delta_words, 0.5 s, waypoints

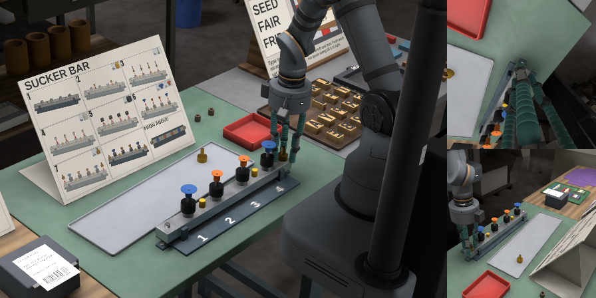R 199 984 1562, 0 100 0, 89 0 46, 34. Camera 1046, 3 53 85, 100 -5 0

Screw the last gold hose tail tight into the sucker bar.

R left 10 up 79 away 2 ccw 20
